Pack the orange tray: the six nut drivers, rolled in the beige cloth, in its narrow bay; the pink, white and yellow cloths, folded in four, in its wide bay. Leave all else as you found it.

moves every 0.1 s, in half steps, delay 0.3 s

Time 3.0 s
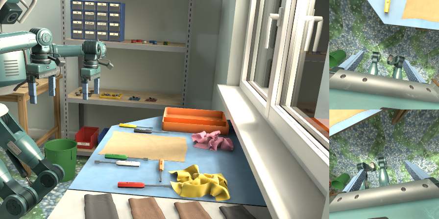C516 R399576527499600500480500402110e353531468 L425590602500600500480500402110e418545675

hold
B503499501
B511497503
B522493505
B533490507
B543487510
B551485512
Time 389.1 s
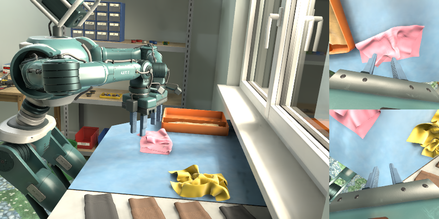C516 R486595501500600500579500439031e444536439 L500605566500600500461500408040e486542639

R514526565502484499497 L483506528501532502496
R512526559500486500500 L485504527500532500500
R511528557500486500500 L484504525500532500500
R510530553502488499500 L482504526502532499500e488494527
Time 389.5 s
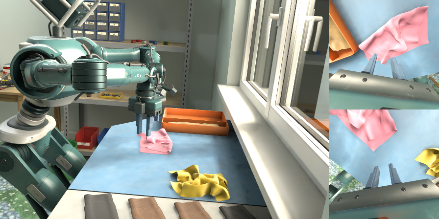C516 R491602519500600500589500453024e458536450 L496606572500600500438500422035e485543644

R509532548502490499500e530512543 L483506528502530499496e489494521
R508532547500490500500 L485504527500530500500
R508532547499490498500 L487504522500528500500
R507536542500490500500 L487506520501524502500
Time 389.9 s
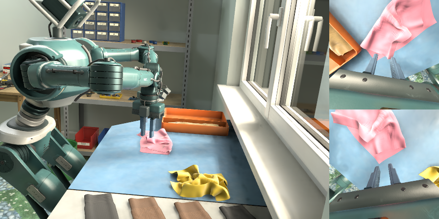C516 R493607530500600500592500461024e467539460 L493607577500600500422500437035e482544650

R506532538502492499500 L489504516501520502500
R504520522 L493502510500512500500
R500506507500500500500 L498500504
hold
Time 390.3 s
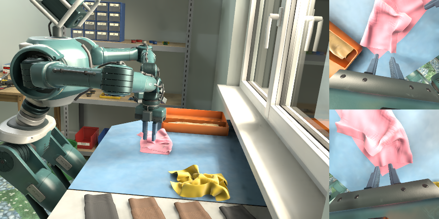C516 R495616541500600500595500469024e473543470 L489608583500600500410500457031e480544656

hold
R497510500500500500505
R494520499500502500509
R493524498
R496520498500502500500
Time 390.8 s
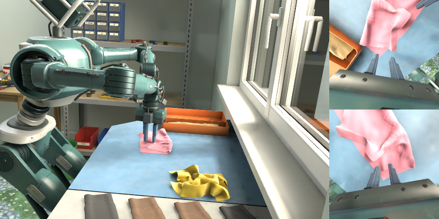C516 R495617543500600500595500470024e475544473 L489608584500600500408500460031e479544657

R499514498
R500510500
R500508500
hold
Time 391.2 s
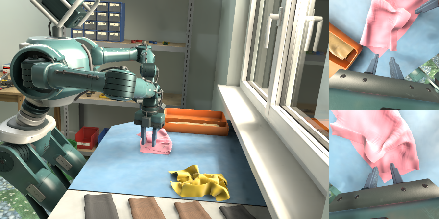C516 R494622543500600500595500469033e475547473 L489608583500600500409500460031e479544657

R500502500
hold
hold
R498500501500500500494
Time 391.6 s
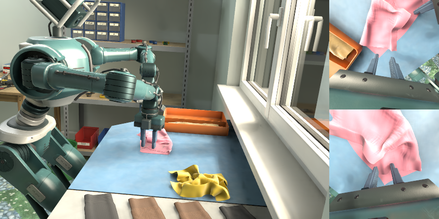C516 R494624543500600500595500469033e475548473 L489608583500600500409500460031e479544657

R498500501500500500490
R498502501
R498502501500500500495
hold
R497500500500500500496
hold
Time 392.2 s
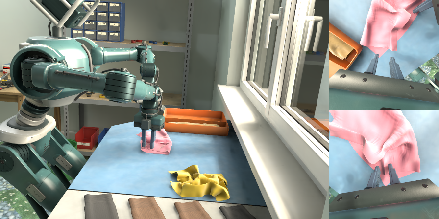C516 R494624543500600500595500469020e475548473 L489608583500600500409500460031e479544657

R497502500500500500496
hold
R498500501500500500497
R497500502
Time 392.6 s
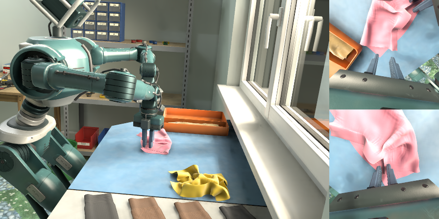C516 R493624543500600500595500469011e475548473 L489608583500600500409500460031e479544657

R497500502500500500495
hold
R497502500
hold
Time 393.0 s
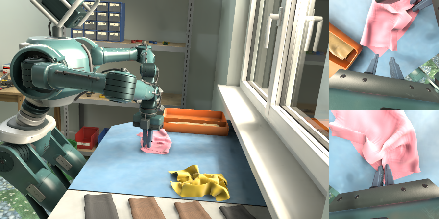C516 R493624544500600500595500469003e475548473 L489608583500600500409500460031e479544657

hold
hold
R500492500 L499506496500496500500
R500482497 L498512491500490500500
R501478494 L498514487500488500500
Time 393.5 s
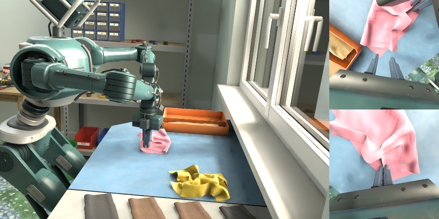C516 R492624544500600500595500469002e475548473 L489608583500600500409500460031e479544657

R500482493 L498516484500486500500
R502488489500496500500 L497518482500484500500
R503492485500490500500 L498520484500484500500
R504494479500486500500 L498518484500484500500
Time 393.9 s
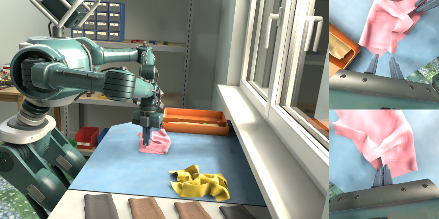C516 R492621543500600500595500469002e474546472 L489610582500600500411500454031e480545655

R506496475500482500500e490490480 L496516485500486500500
R507496472500478500500 L498516487500488500500
R507498472500478500500 L499514488500488500500
R504500482500486500500
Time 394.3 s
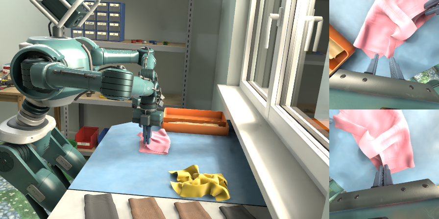C516 R493619540500600500596500473002e473545469 L488614579500600500416500445031e482548652

R502500493
L500500500
hold
L500502500
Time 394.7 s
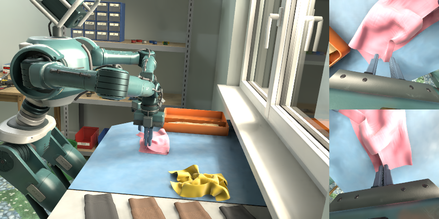C516 R494618534500600500599500489002e471544465 L487617576500600500422500437031e483549649

L500510500500498500500
L498520501
L498524501500498500500
L498522501
L498516501
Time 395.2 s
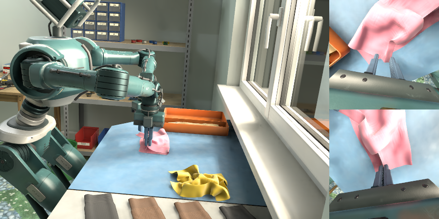C516 R494618534500600500599500489002e471544465 L487618576500600500422500437031e483550649

L500512500
L500506500500500500497
L499502498500500500496
hold
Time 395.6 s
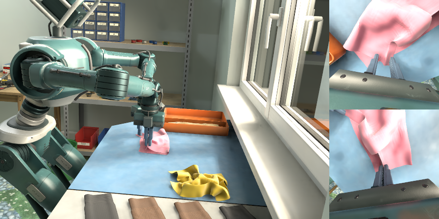C516 R494618534500600500599500489002e471544465 L487623576500600500423500436031e483552649

L500500500500500500503
hold
hold
hold
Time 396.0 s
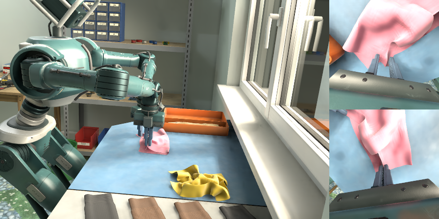C516 R494618534500600500599500489002e471544465 L487623576500600500423500436027e483553649

hold
L500500500500500500494
hold
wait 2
L500500500498500501496
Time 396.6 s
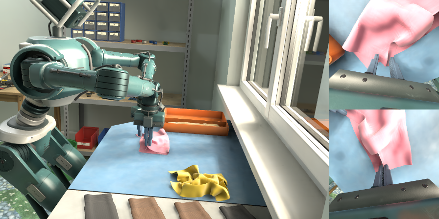C516 R494618534500600500599500489002e471544465 L487623576500600500423500436025e483553649

L499500498
hold
hold
L500500500500500500495
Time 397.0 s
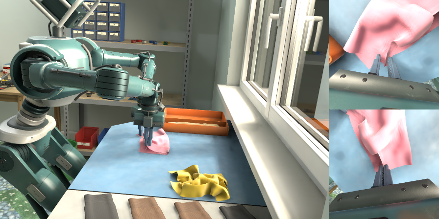C516 R494618534500600500599500489002e471544465 L487623576500600500423500436020e483553649

Le502490499
hold
hold
hold
L500502500502500499496
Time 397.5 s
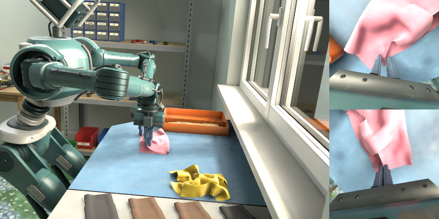C516 R494618534500600500599500489002e471544465 L487623576500600500423499436015e483552649

L499502498
hold
hold
L500500500500500500497
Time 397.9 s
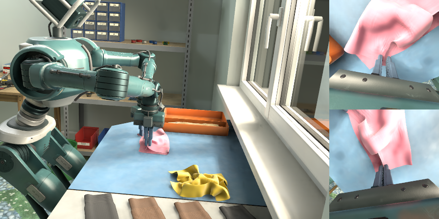C516 R494618534500600500599500489002e471544465 L487623576500600500423500436011e483552648

L500500500498500501504
hold
L500500500500500500503
L500500500500500500495
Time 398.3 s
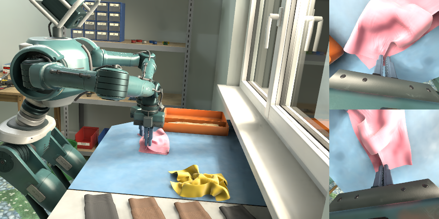C516 R494618534500600500599500489002e471544465 L487623576500600500423500436007e483552648

hold
hold
hold
hold
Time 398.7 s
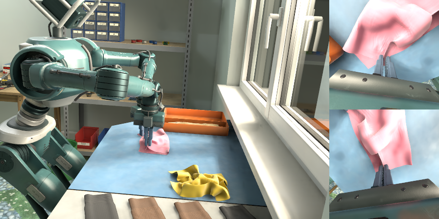C516 R494618534500600500599500489002e471544465 L487623576500600500423500436007e483552648

hold
R501492502 L504486505502510499500
R503486500500498500500 L510472513502520499500
R506482501 L514468515500524500500
R507482500500498500500 L515470513498526501500
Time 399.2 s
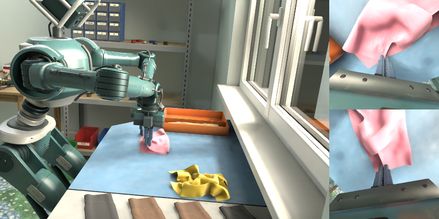C516 R494618534500600500599500489002e471544465 L487623576500600500422500437002e483552648

R510482500500496500500 L522470513500528503500
R513480500500496503500 L527472515500530503500
R516478501499496506500 L531472514501530504500
R519478498500496507500 L534472515499532506500
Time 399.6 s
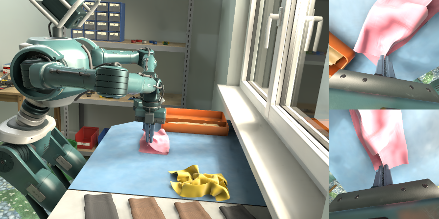C516 R495614534500600500600500491002e470543465 L490616579500600500412499453002e482548651

R520478497500496507500 L537472515500532507500
R522478499500496507500e503488508 L537474515499532508500
R520480500502498509500e504490509 L534476512499530508500
R517484499500498510500e504498509 L530480513499528508500
